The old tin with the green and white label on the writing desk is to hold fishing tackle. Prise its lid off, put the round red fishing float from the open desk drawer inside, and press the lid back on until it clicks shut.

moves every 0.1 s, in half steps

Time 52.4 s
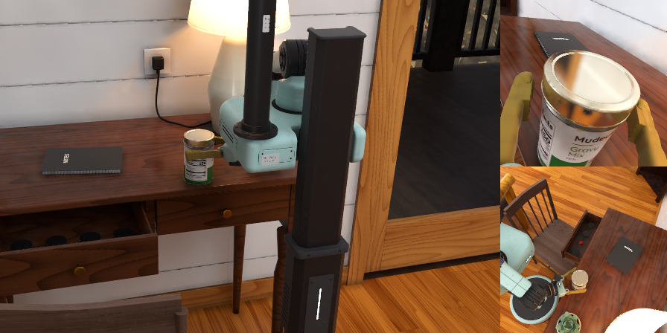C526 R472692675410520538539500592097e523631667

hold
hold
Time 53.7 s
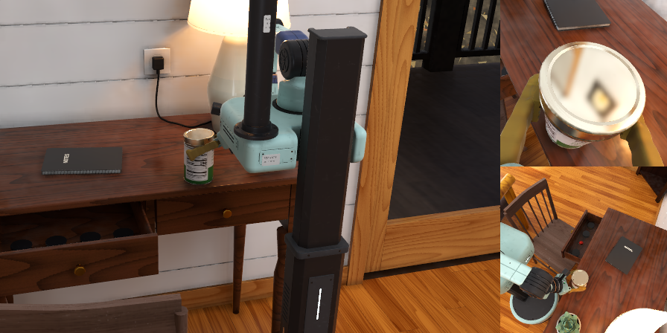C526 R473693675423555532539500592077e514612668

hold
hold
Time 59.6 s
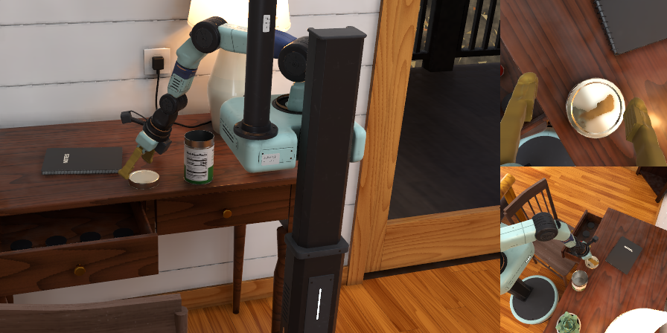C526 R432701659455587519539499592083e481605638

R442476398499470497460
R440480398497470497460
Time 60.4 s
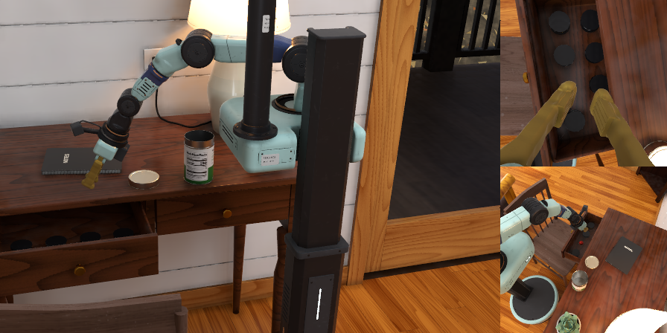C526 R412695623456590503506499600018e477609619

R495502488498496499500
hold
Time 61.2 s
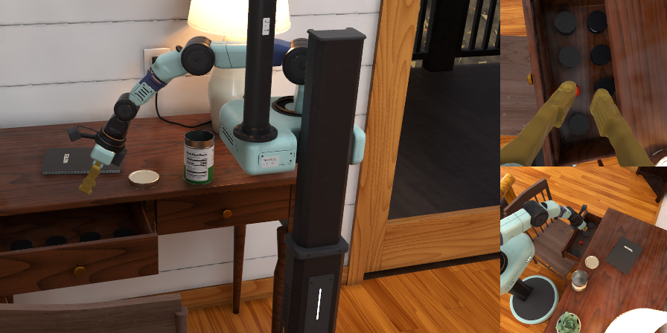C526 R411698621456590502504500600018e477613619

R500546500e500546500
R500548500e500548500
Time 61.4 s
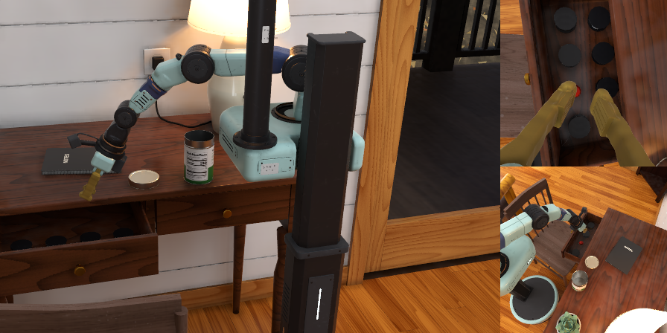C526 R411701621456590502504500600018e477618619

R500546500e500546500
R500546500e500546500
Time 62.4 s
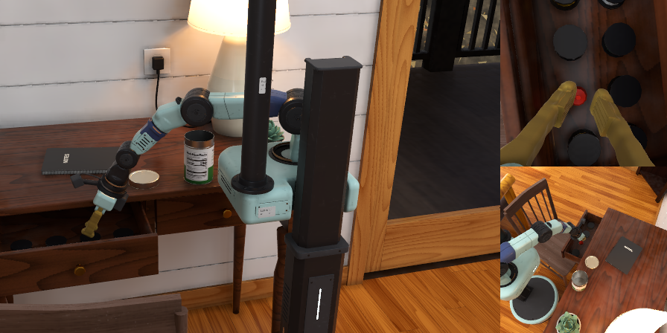C526 R411727621456590502504500600018e477642619

R500520500e500520500
hold
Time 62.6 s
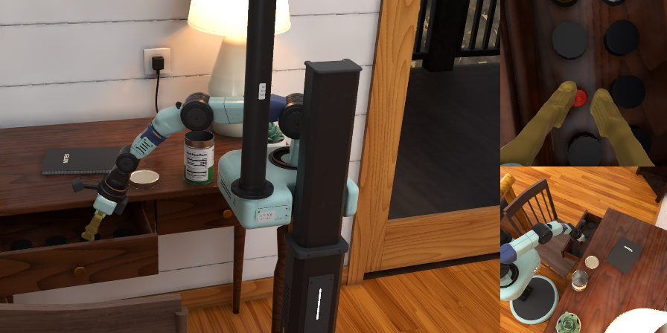C526 R411729621456590502504500600018e477645619

hold
hold
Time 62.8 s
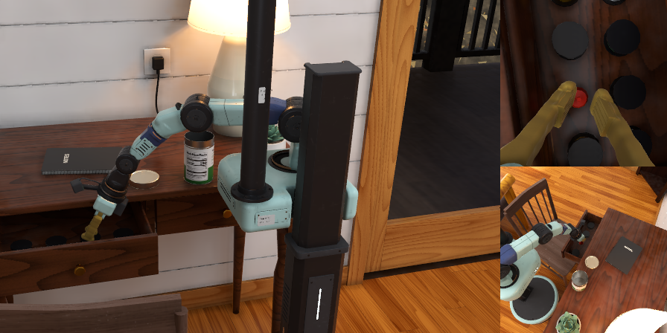C526 R411730621456590502504500600018e477645619

R502502501
hold
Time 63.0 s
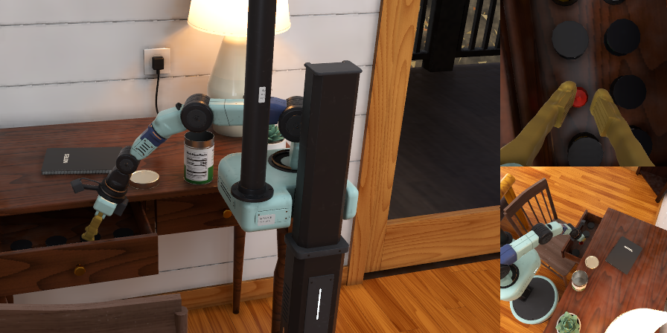C526 R411730621456590502504500600018e477645619

hold
R500518500
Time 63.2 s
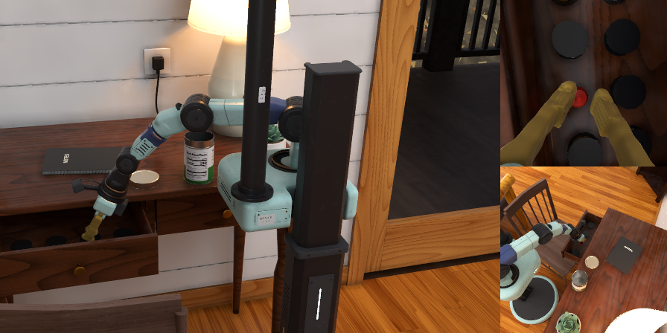C526 R411730621456590502504500600018e477645619

R503534499
R503536499
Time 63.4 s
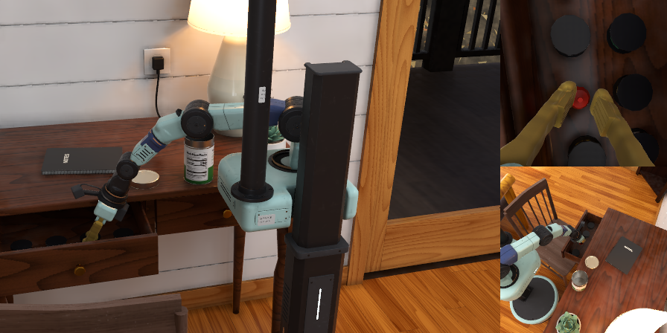C526 R412734621456590502504500600018e477649619

R502528501
R502524501
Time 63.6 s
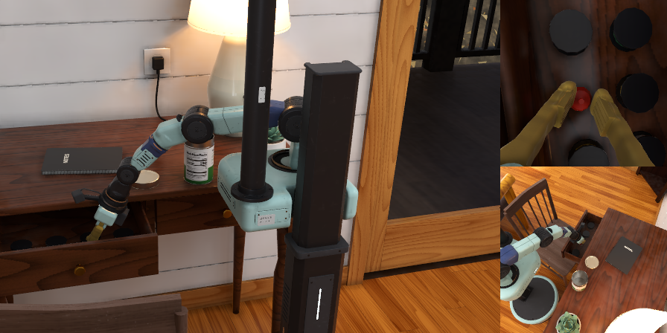C526 R412737621456590502504500600018e477652619

R502522501
R500514500
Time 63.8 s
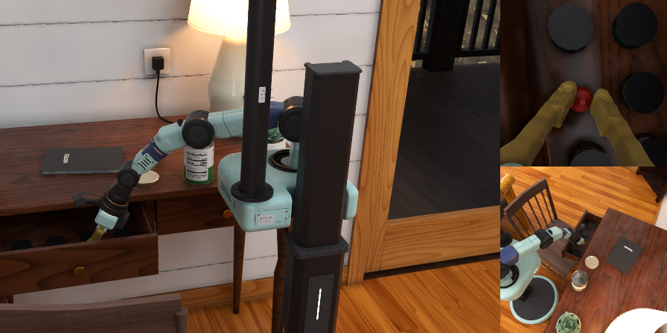C526 R412739621456590502504500600018e478655619

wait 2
R500498500500500500482
hold
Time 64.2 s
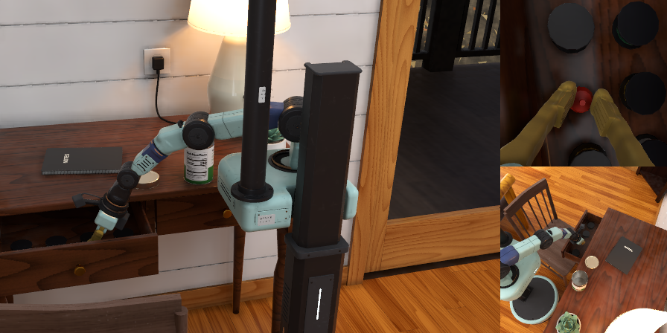C526 R412740621456590502504500600018e478656619

hold
hold
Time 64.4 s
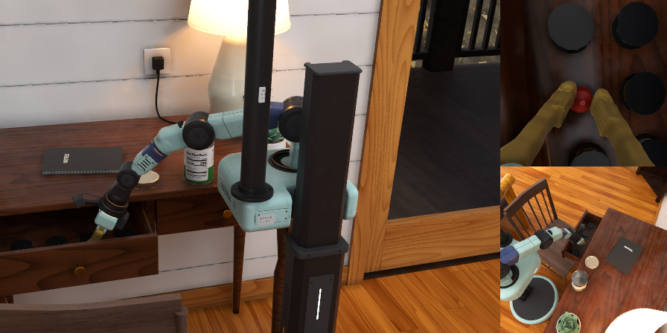C526 R412740621456590502504500600018e478656619

hold
hold
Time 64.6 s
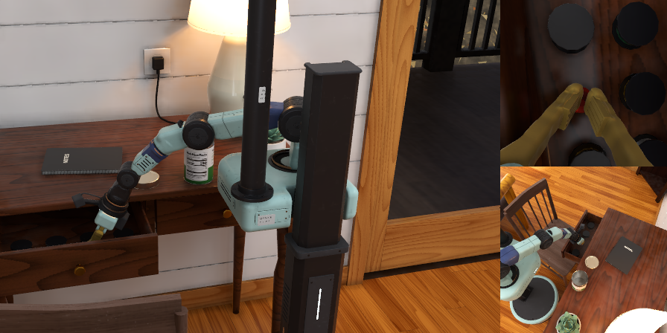C526 R412740621456590502504500600004e478656619

hold
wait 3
R500470500
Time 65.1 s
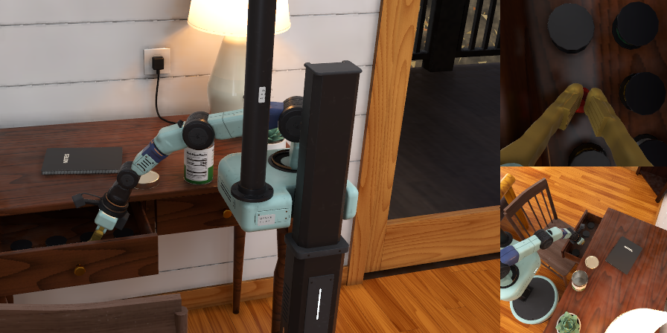C526 R412740621456590502504500600004e478656619

R500436500
R504408501499500496500
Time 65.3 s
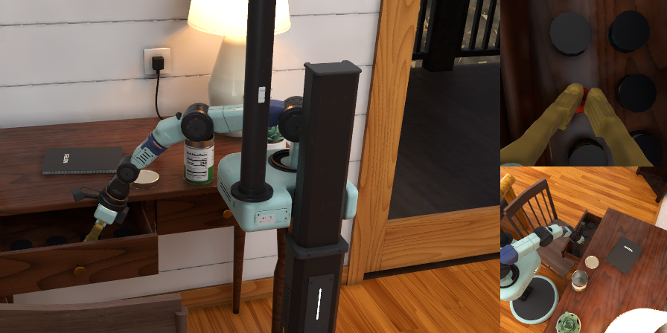C526 R411733621456590502504500600004e477648619

R509394505499502496500
R517390514499504496500
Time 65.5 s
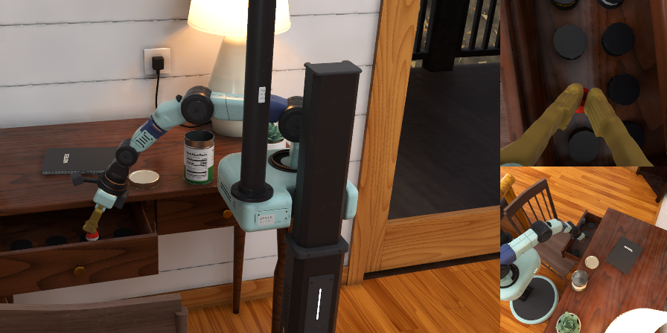C526 R412722621457590502504500600004e477637619

R528394523499506496500
R541402536500510494500
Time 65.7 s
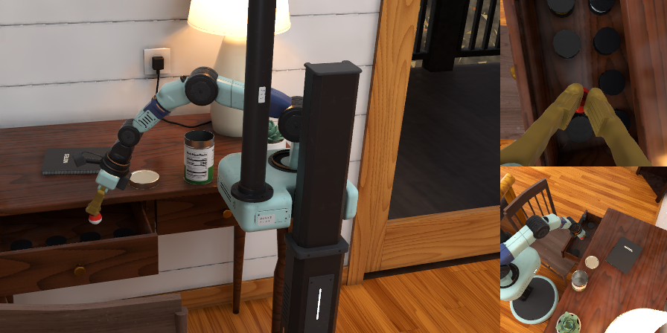C526 R415711624458591502506500600004e480627620

R554412548500514494500
R566426558500516494500
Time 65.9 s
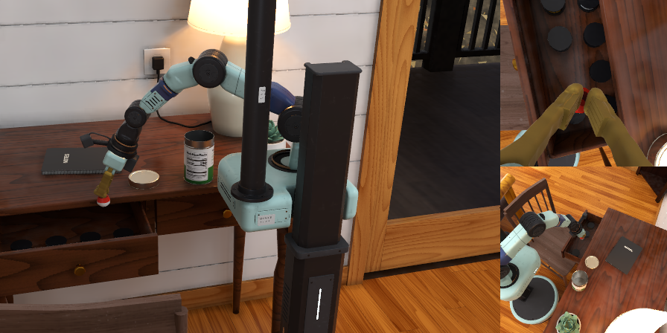C526 R420701628460591504511500599004e485617622

R575436563500520494500
R577444568500522494500
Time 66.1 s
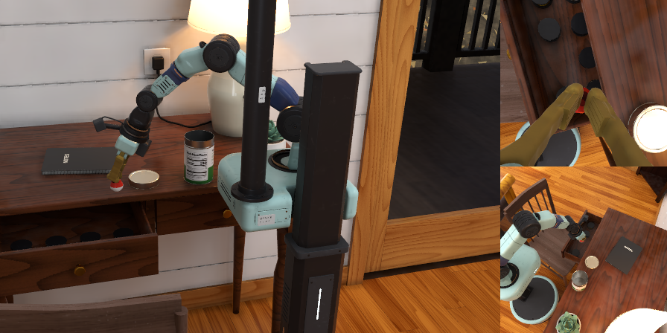C526 R427694635461592506517501598004e490610624

R579448569500524494500
R579450569500526494500
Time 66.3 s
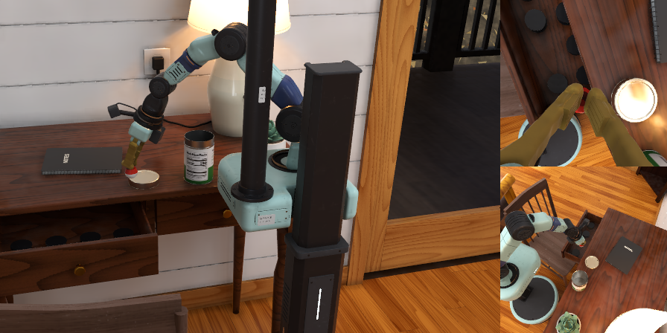C526 R435689642463593509525501597004e497604626

R581450571500528494500
R581450571499530496500
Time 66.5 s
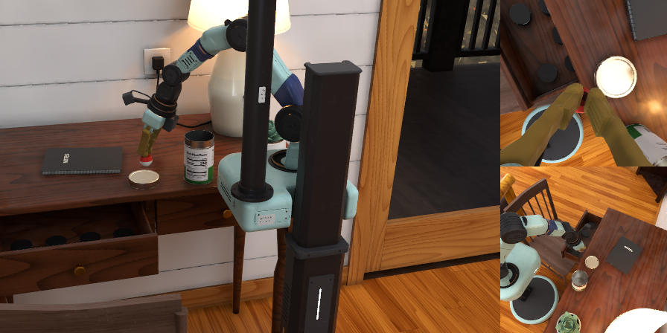C526 R443683649465593512535501594004e503599627

R581450569499532496500
R581450569500532494500
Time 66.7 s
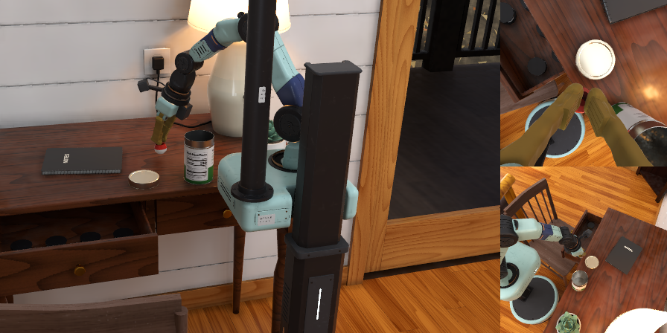C526 R450679655467593514542502591004e510596628

R581450571500534494500
R582458572500536494500
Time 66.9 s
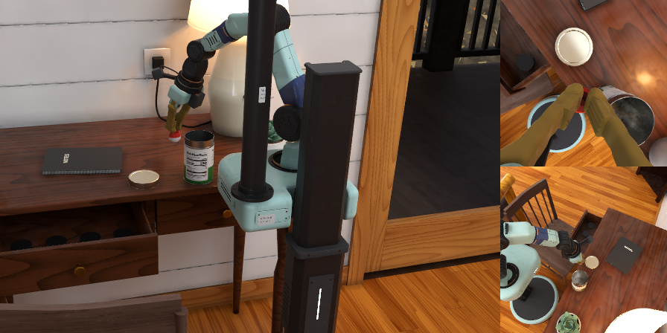C526 R460673664470594518555501584004e515594628

R579470569500536494500
R559498552500528494500
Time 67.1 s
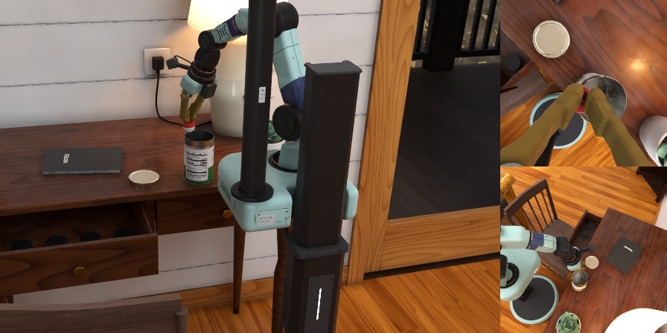C526 R466670669473594520562501578004e519593628

R538524533497518495500
R518524516499508496500
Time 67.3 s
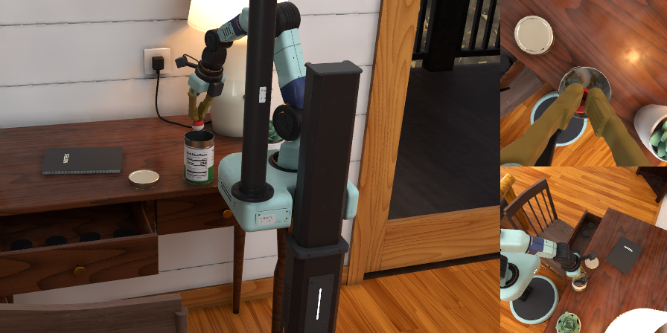C526 R472671675477595521570501572004e519593630

hold
hold
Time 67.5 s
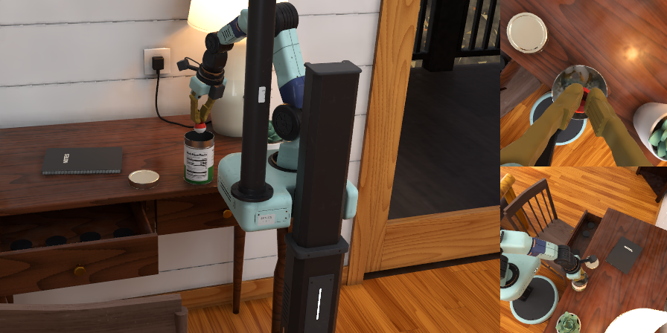C526 R473673675478595522571500571004e518594630

hold
R500526500498500499500
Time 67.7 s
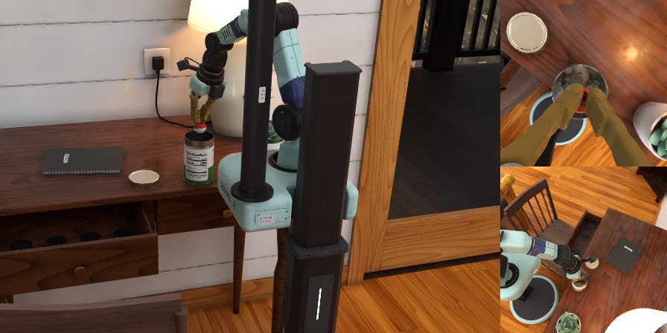C526 R473672675478595522571500571004e518594630

R499554502
R499568504499500497500
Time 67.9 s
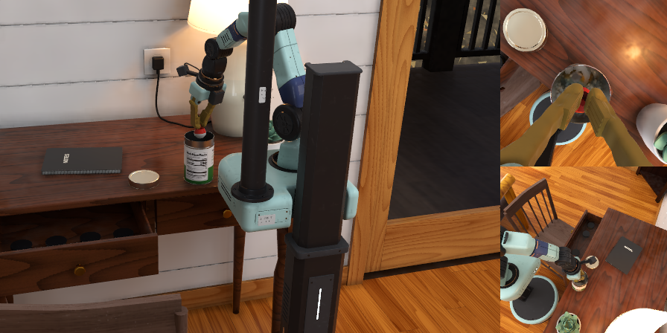C526 R473678675479595521571500571004e516595632

R499568504499500497500
R497560501498500499500
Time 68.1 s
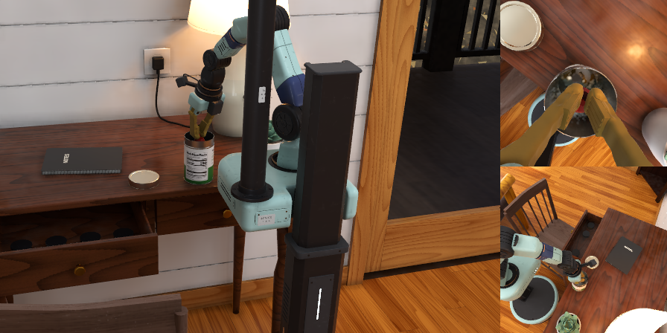C526 R473685676480596521571500571004e513597636

R499550502498500499500
R499536504
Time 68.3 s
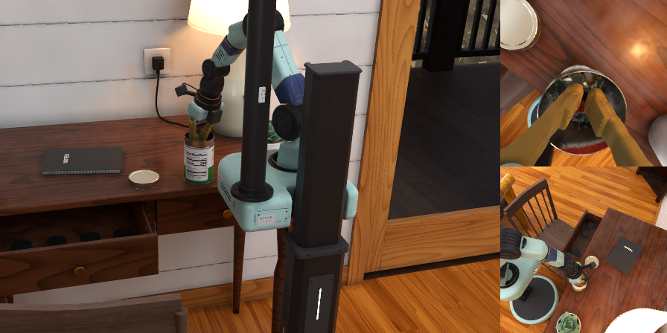C526 R472691676480596520571500571004e510599638

R497526503500500500510
R497514501500500500507
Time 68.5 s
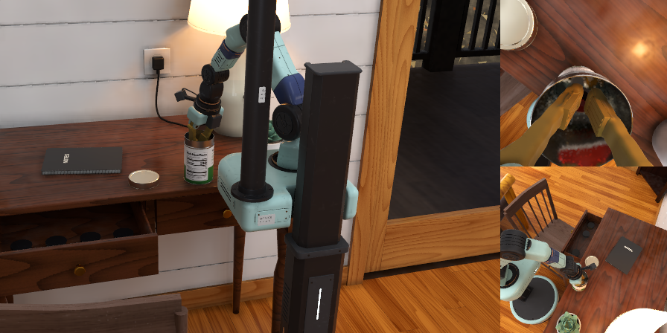C526 R472694676480596520571500571004e509601640

hold
hold
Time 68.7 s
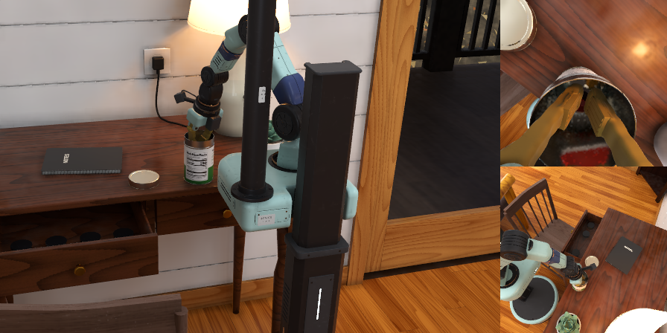C526 R472695676480596520571500571008e509601640

hold
hold
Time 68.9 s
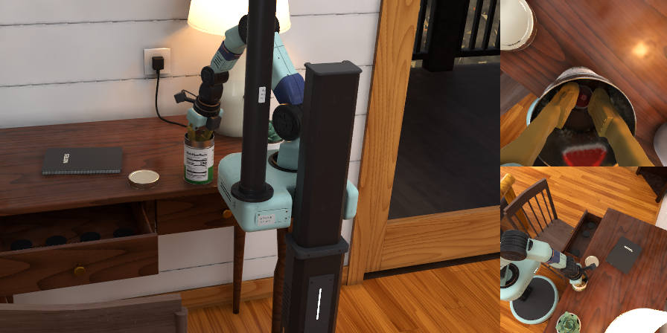C526 R472695676480596520571500571013e509601640

hold
hold
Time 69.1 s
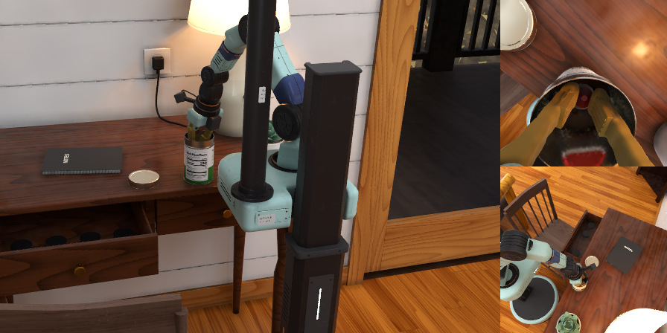C526 R472695676480596520571500571013e509601640

hold
hold
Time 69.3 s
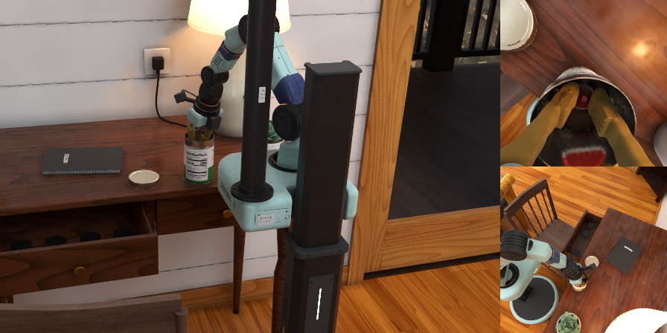C526 R472694676480596520571500571013e509601640

hold
hold
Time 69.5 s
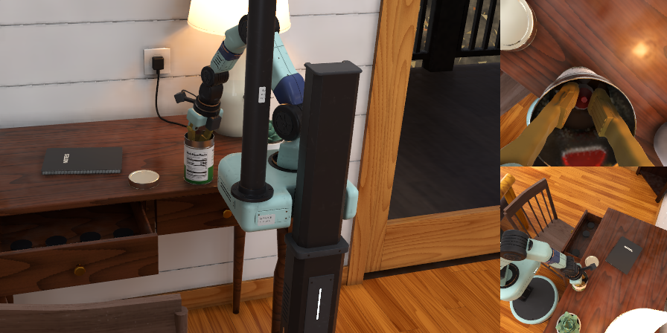C526 R472694676480596520571500571013e509601640

hold
hold
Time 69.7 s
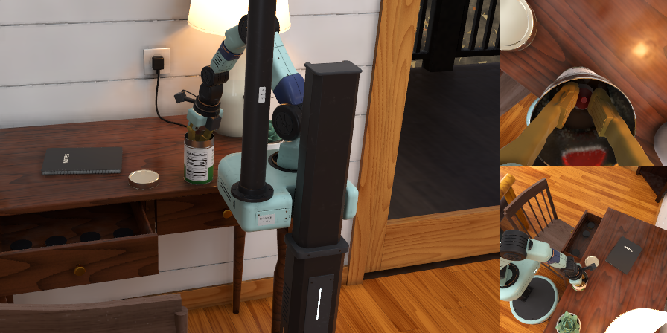C526 R472694676480596520571500571013e509601640

R502496501
R503470499501500503500
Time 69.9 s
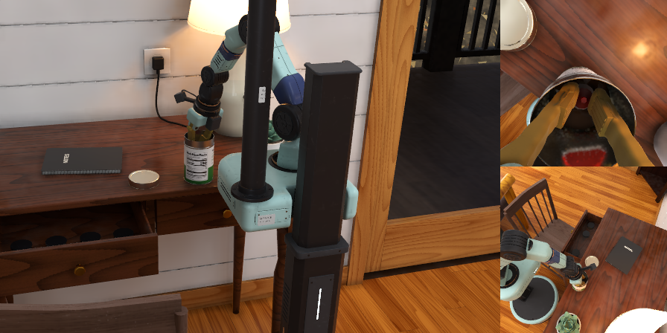C526 R472694676480596520571500571013e509601640

R503440497505500504500
R496418492506498506500
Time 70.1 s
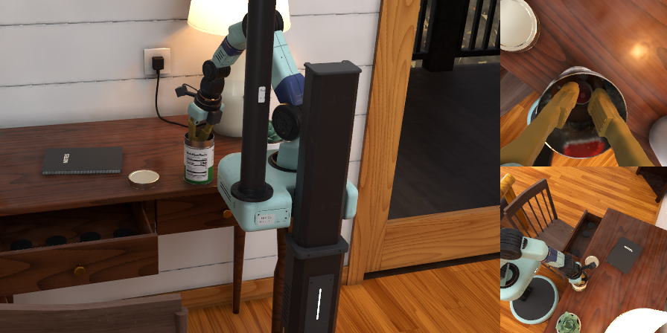C526 R472690676479596520571500571013e512598637

R483412488508494509540
R447442483510484509540
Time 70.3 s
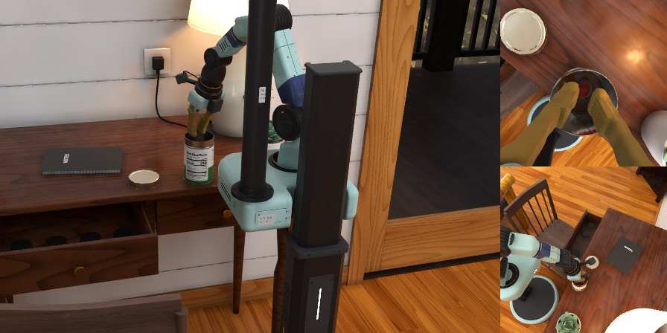C526 R471679675476594523569500572013e516595632

R410482478509476511540
R392510477509472511540
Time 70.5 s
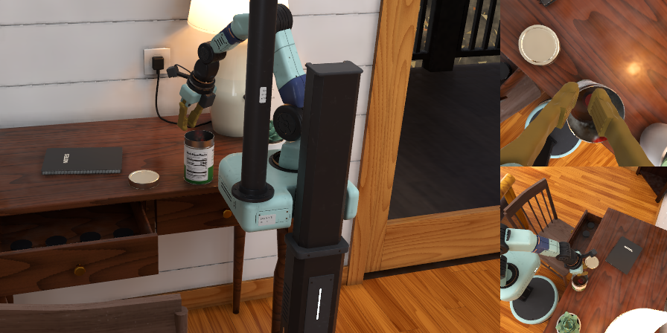C526 R465676673472593525565499576013e514595631

R390520476508474513540
R401540475508476515540
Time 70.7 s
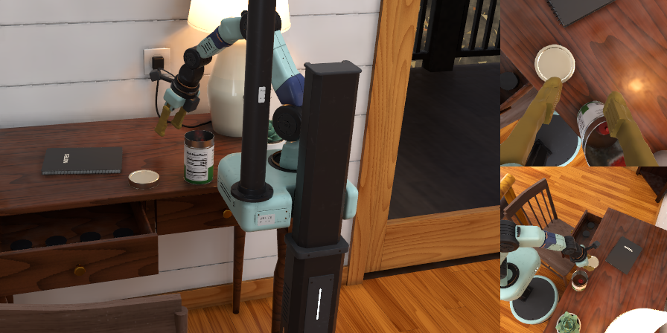C526 R451679670465590525556499583053e508598632

R415560478506480514540
R440578484505486512540
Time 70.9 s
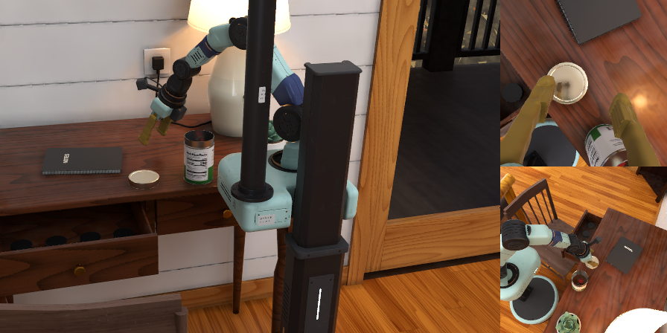C526 R442685668459588524550499587072e502602634

R461588490503492509528
R483582495
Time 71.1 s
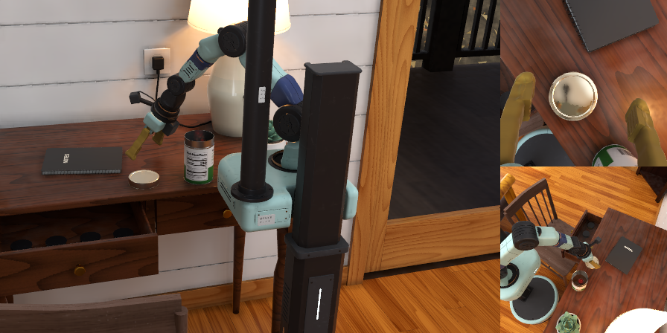C526 R438691667457587524548500588098e496608636

R493566496
R499538496501500503500
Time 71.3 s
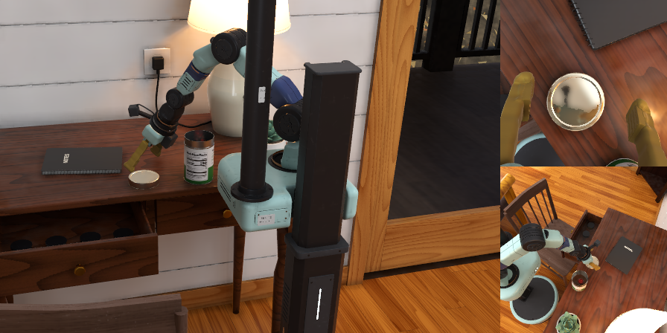C526 R437701667455586524547500588100e493612637

hold
hold
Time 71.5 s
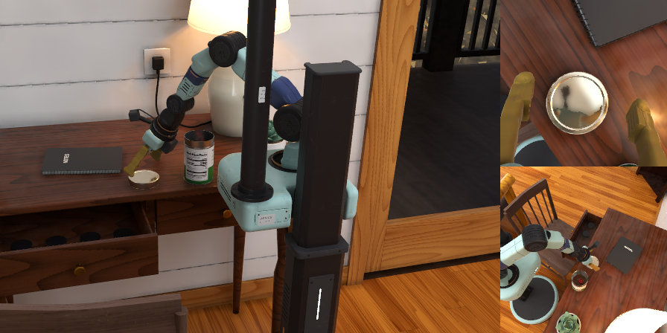C526 R437703667455586524547500588100e493613637

hold
hold
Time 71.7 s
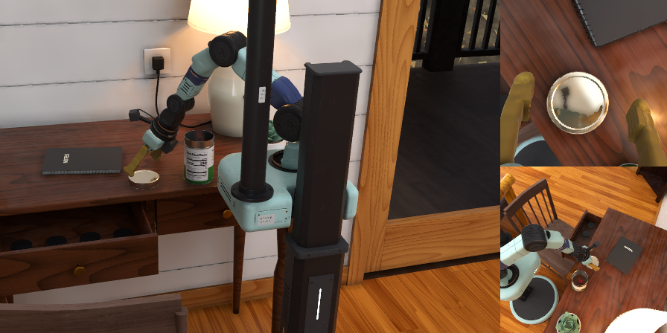C526 R437703667454586524547500588100e493613637

R500520500
R500538500
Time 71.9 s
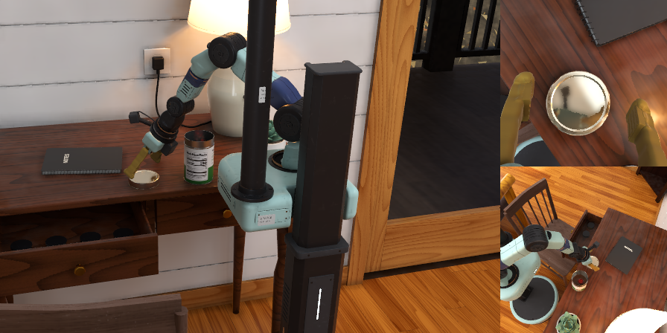C526 R437704667455586524547500588100e492614638

R500542500
R500536500
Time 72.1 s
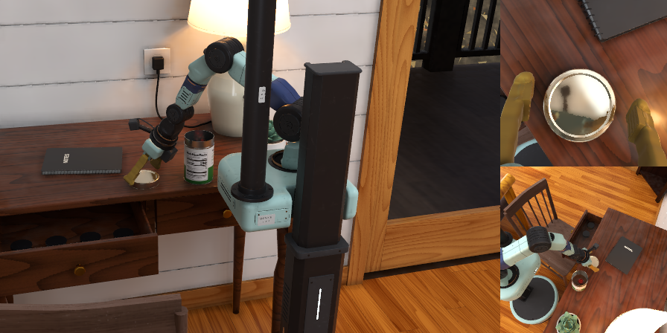C526 R437710667455586524547500588100e490617639

R503522499
hold
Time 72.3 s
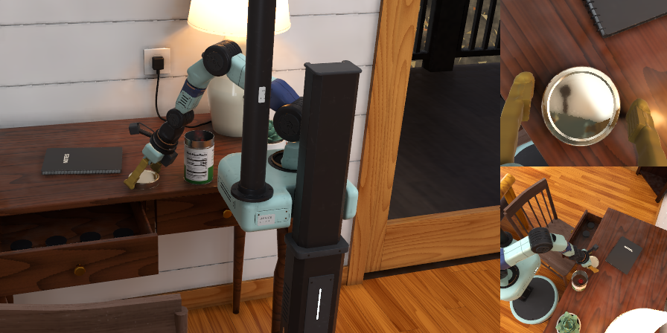C526 R437712666455586524547500588100e489619639

hold
R500498500500500500475
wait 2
